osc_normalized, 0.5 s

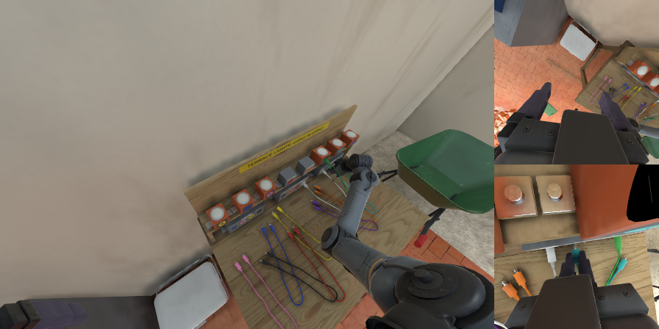R 377 -729 54, 39 -24 -89, -4 -97 24, 12. L 321 210 478, 0 0 -100, 38 -92 0, 94. Base. Camera 221 -44 779, 50 -36 -79, -58 -81 0

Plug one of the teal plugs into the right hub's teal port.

[0.157, 0.002, 0.025, 0.000, 0.000, 0.000, 0.99, 0.000, 0.000, 0.000, 0.000, 0.000, 0.000, -1.00, -0.002, 0.000, -0.002]
